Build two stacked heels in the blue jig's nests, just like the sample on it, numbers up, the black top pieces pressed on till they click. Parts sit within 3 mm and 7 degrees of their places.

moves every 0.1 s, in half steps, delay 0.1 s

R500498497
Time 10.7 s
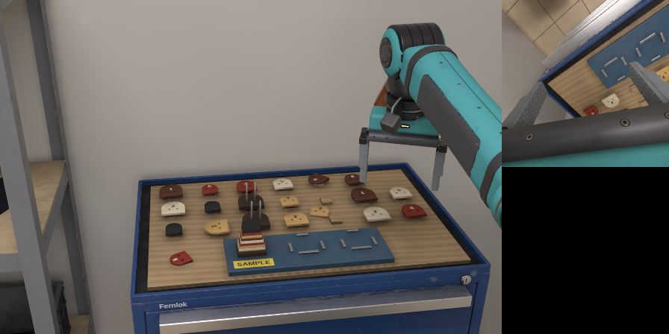C526 R565626484500600500403500526110

B503503500
B512511500
B524522500
B534531501
B539537501
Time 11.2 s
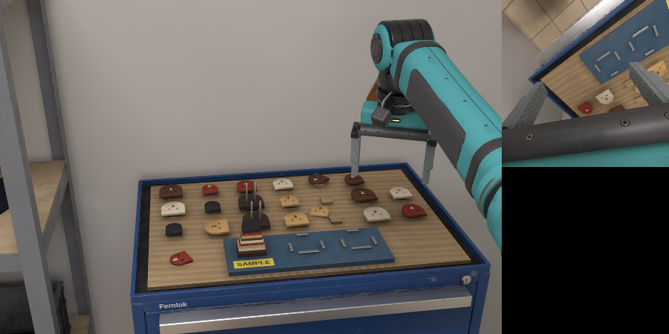C526 R561626492500600500403500526110

B540538501
B537535501
B531529501
B521520500
B510509500
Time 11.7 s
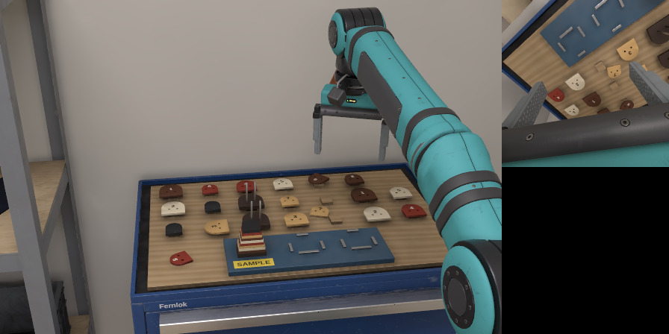C526 R547626516500600500403500525110

hold
hold
hold
hold
hold
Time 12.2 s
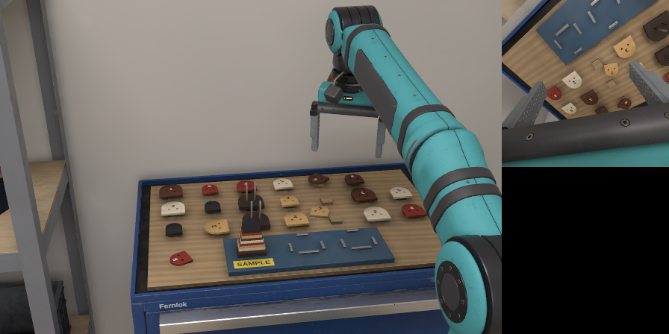C526 R547626517500600500403500525110

hold
R487498500500496500500
R472498503500492500500
R441500511500484500500
R415504516500478500460
R391524521500472500460
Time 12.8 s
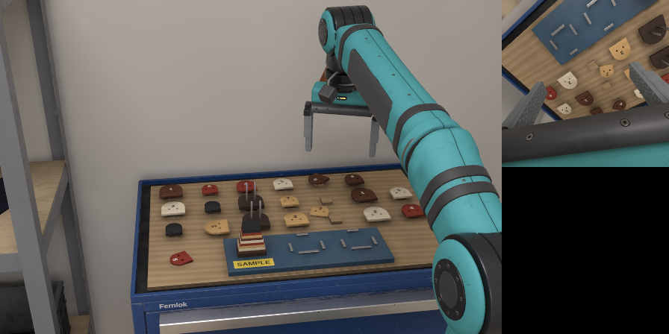C526 R541626518500600500402500520106

R378548521501468502473
R372578523501466502500
R372602523501466502500
R386614520501470502500
R405612516501474502500
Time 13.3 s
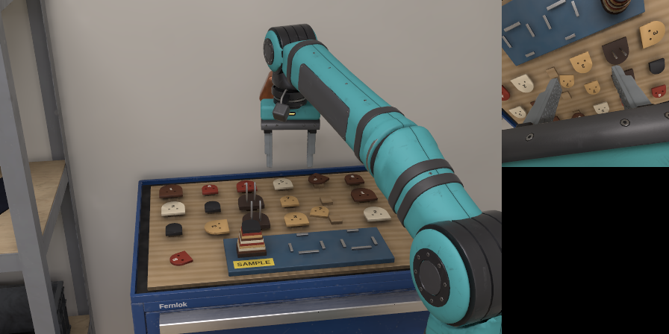C526 R517638523501600500400501499068

R437588509501482502500
R465562504
R486534501
hold
hold
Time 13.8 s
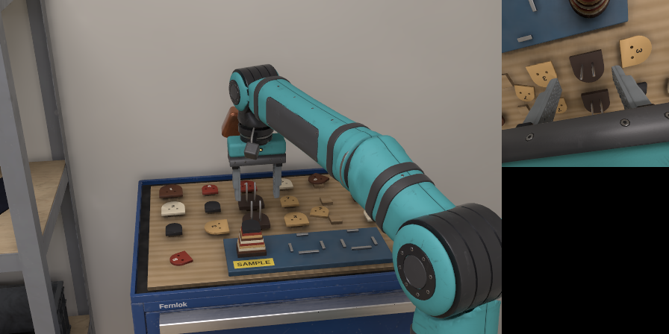C526 R504656526501600500401501486068

hold
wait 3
R504496495
R504494495
hold
hold
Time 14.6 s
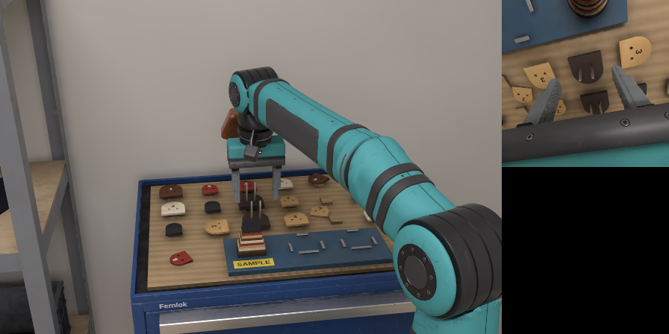C526 R504656525500600501401500486068

hold
R500518500
R500540500498498501500
R500560500
R500564500
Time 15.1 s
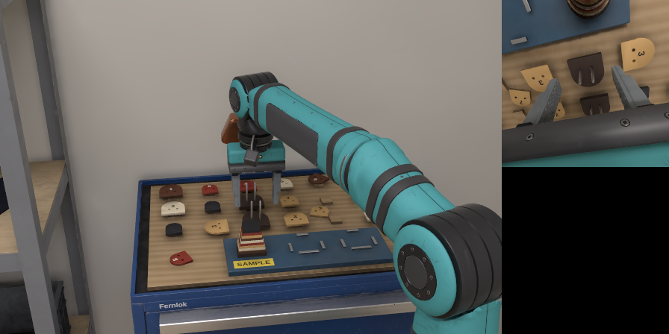C526 R503660526500600500401500486068

R500556497
R500542497
R502524496
R502512496500500500460
R503502498500500500460
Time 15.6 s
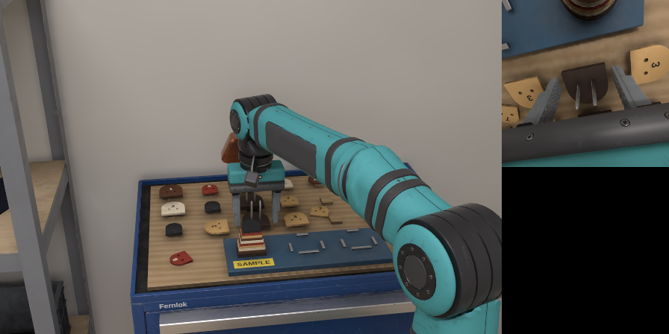C526 R503671526500600500401500485068

R502498499500500500460
R502498499500502500490
R500494497502502499490
R502480496503500500490
R507460492
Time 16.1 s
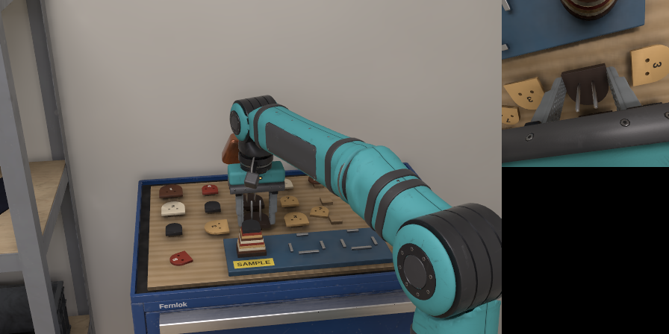C526 R503671526500600500401500486055

R526426475502500503500
R547404455502500503500
R575410429505500506500
R594432412506500508500
R602466406506500508500
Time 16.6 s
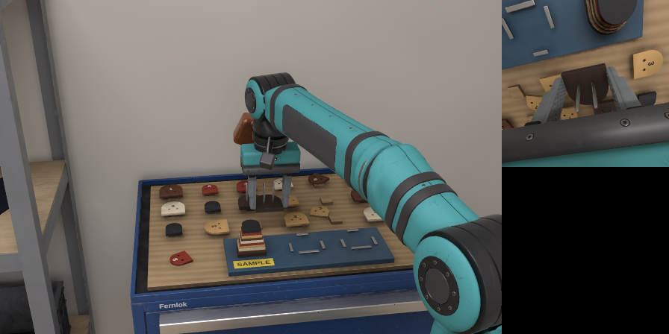C526 R512656518497600502401497486055

R594494412505500506500
R570532433504500505500
R545562457
R523572478
R510562490
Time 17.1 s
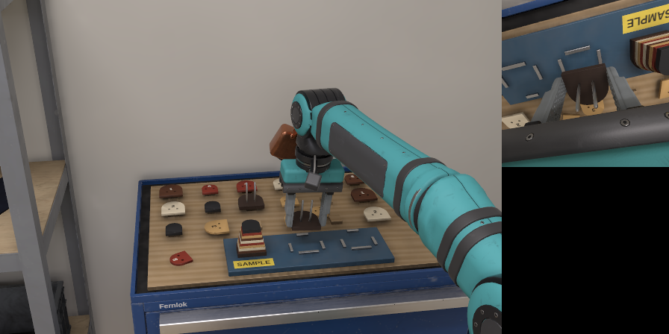C526 R528662503493600505401493486055

R502536496
R500516497
hold
hold
hold
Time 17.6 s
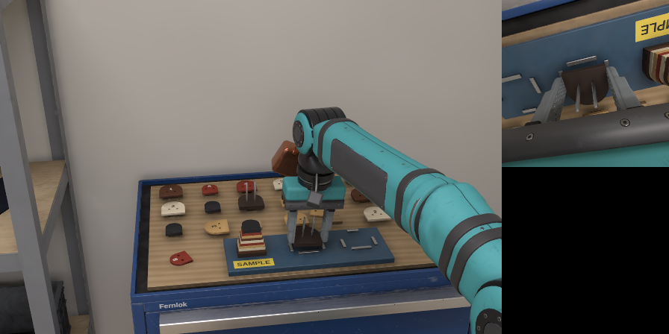C526 R528667503493600505401494486055

R500500497501500502500
R500504497500498503500
R500508497
R500508497
R502506496
R505502494
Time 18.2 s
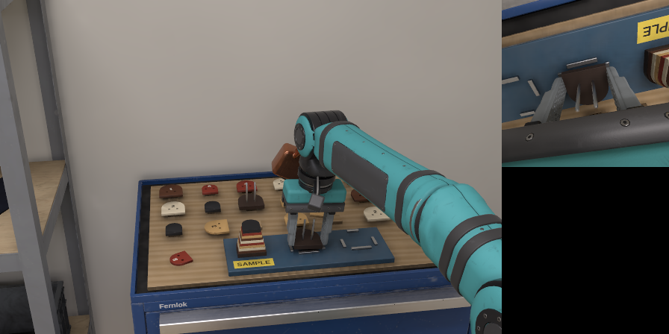C526 R528668503492600505401493485055

R505502494499500496500
R502502496496500491500
R500504497492500489500
R500506497490500487500
hold
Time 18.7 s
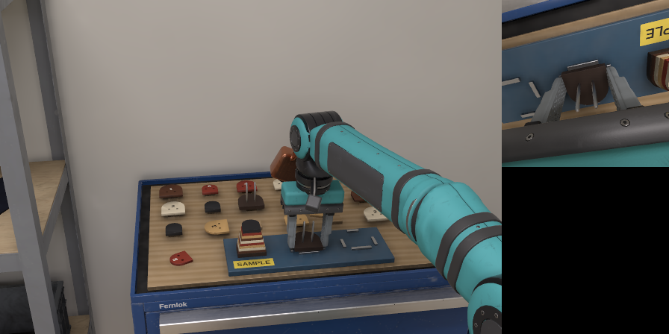C526 R528669502496600502401496485055

R500502497496500495500
R502498499
hold
hold
R500498497500500500511
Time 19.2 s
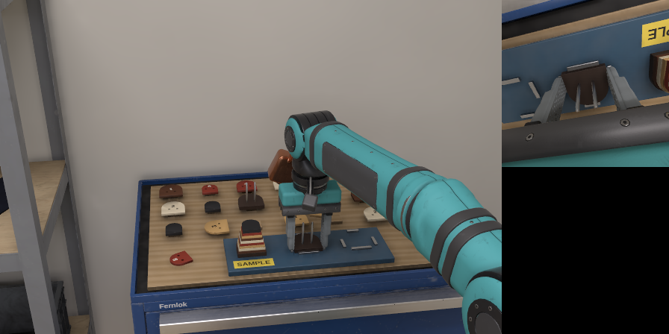C526 R528670502499600500401499485055

hold
hold
hold
R500490497
R502474499
R502446499
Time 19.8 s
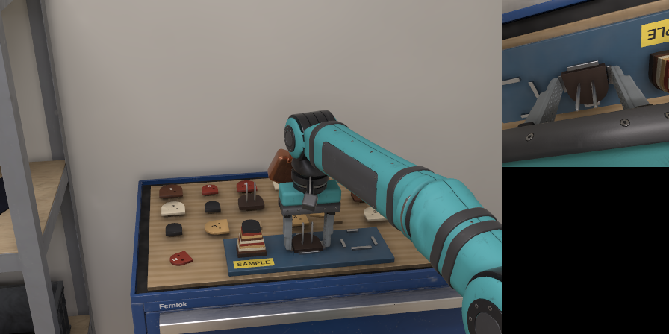C526 R528669502499600500401499485066

R504416502
R512410516
R529426538
R549454569
R568478594
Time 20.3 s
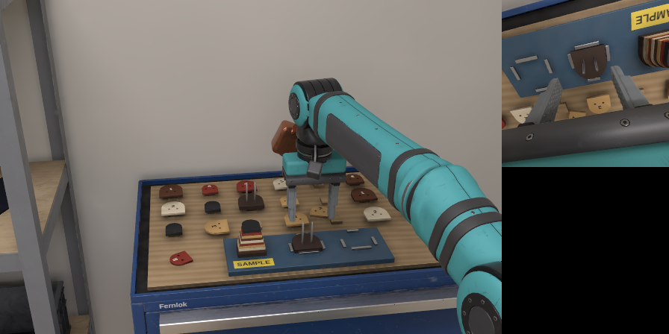C526 R531654506499600500401499485066

R579490613
R584496619
R586498623
R588500621
R587500620
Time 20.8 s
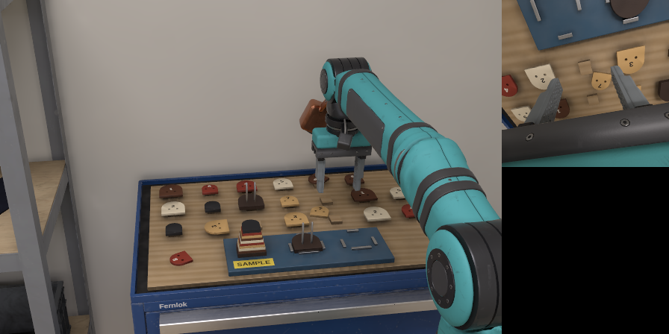C526 R547653531499600499401499485066

R584500617
R574512602503502498500
R557534580
R537548550
R521554524
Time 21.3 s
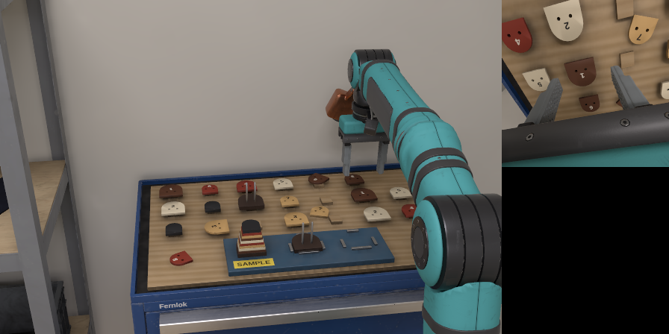C526 R563656553499600500401499486066

R509542508
R503524500
hold
hold
hold
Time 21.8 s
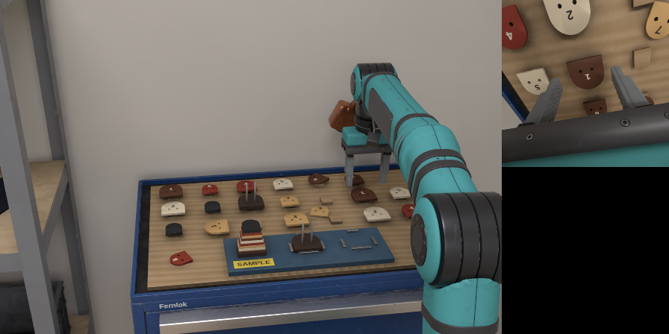C526 R564663555500600501401500486066

R500520497
R499540496
R499550496497500500500
R500540497
R500524497
R502510499500500500460
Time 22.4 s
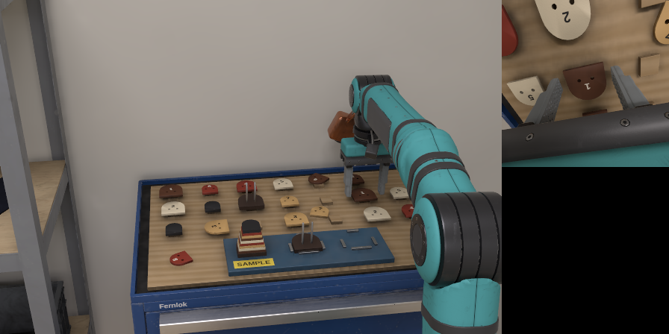C526 R564670555500600499401500486066

R500502497503500500460
R502498499503500500460
R500498497500500500490
R500496497500500500490
R500482497500500500490
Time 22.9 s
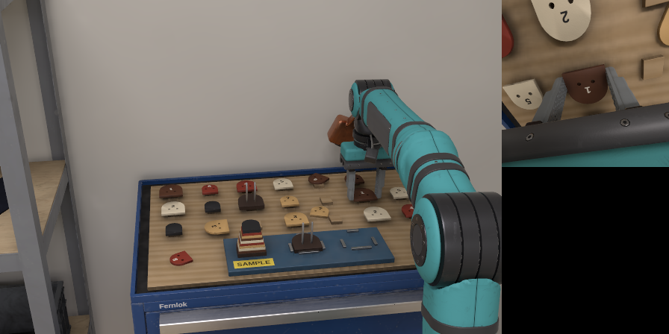C526 R564672555500600500401500486053

R500460497
R496426491
R489404478
R470406450
R450426423
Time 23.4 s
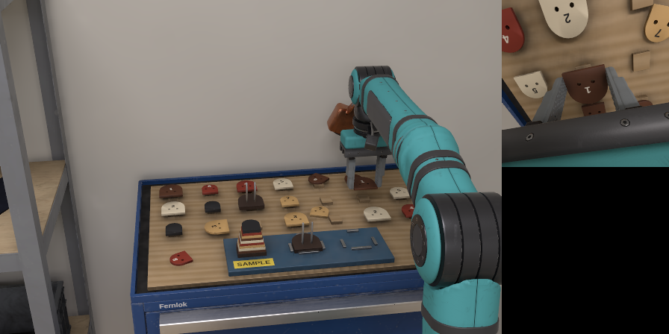C526 R563662554500600500401500486053

R433456397
R423478383
R420492375
R418496374
R418496374
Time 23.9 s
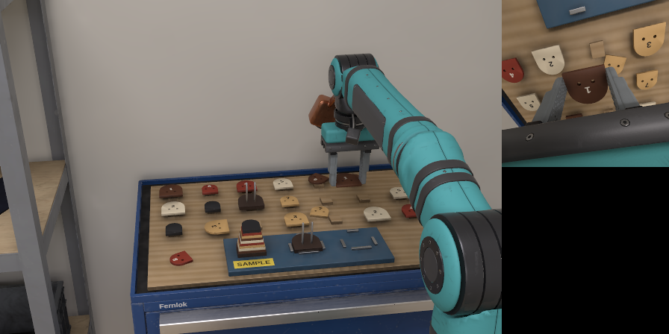C526 R550653534501600500401501486053

R418496377
R423496383
R431498394
R449506421
R467514450
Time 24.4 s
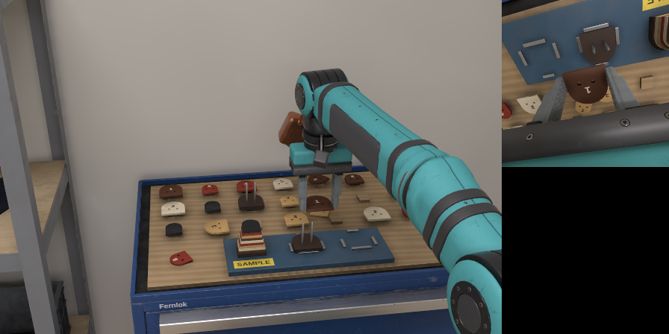C526 R533653509501600500401501486053

R485514476
R494508489
hold
hold
hold
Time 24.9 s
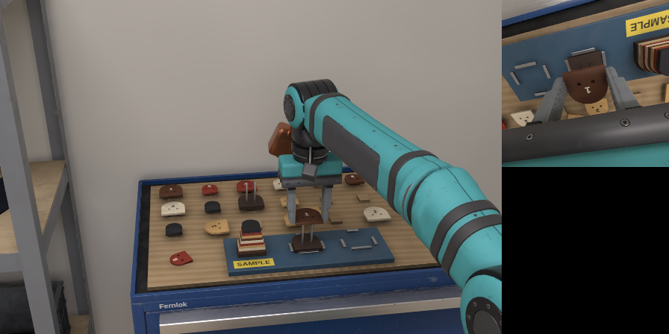C526 R528655503500600500401500486053

hold
R502500499
R502504499
R502508499
R502512499
R502520499
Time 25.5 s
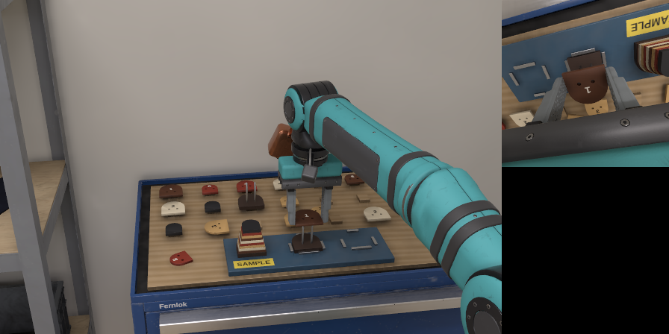C526 R528656503500600500401500486053

R500532497
R500548497
R500556497500498500500
R502550496
R500534497
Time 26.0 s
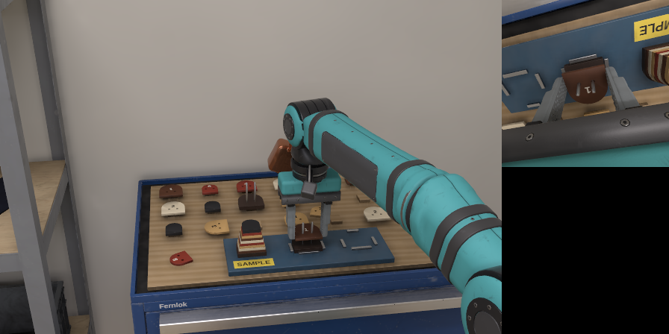C526 R528665503500600500401500485053

R502516496
hold
hold
R502498499
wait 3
R500498497500500500511
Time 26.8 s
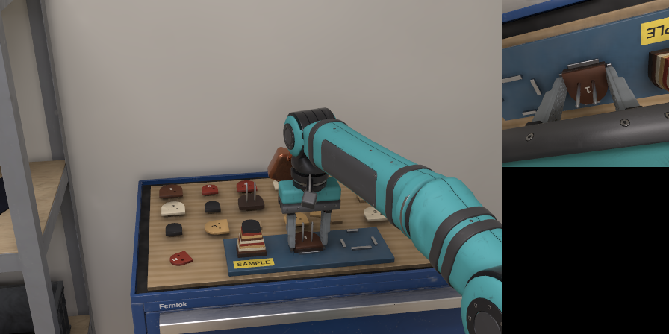C526 R529669503500600500401500485053

hold
hold
hold
R500494497
R500482497
R502462499
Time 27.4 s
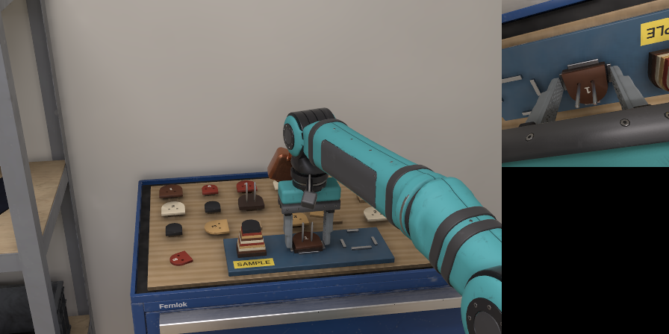C526 R528669503500600499401500485064

R502434499
R504416499
R513424508
R529444518
R555470541
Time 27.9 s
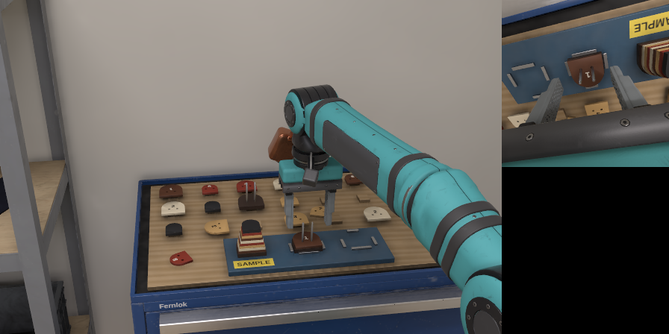C526 R529656503500600500401500485064

R581486562
R600496577
R611498585
R617500587
R617504587
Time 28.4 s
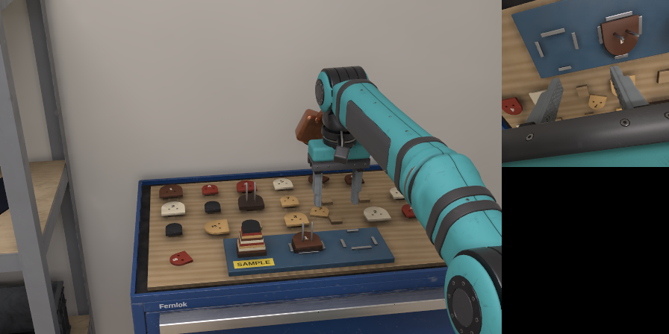C526 R545653516500600499401499485064

R607524580502500499500
R590542567
R562552546
R536550525
R516534508
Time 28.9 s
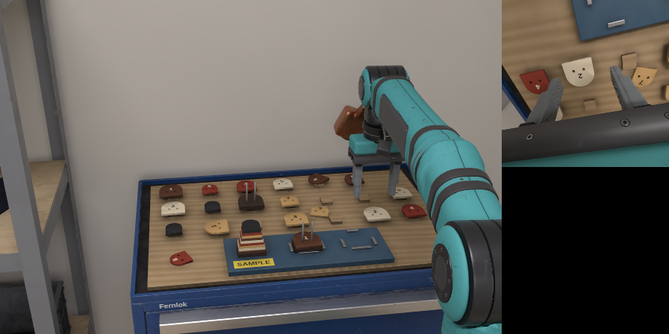C526 R566659533499600499401499485064

hold
hold
hold
R502520499
R502540499
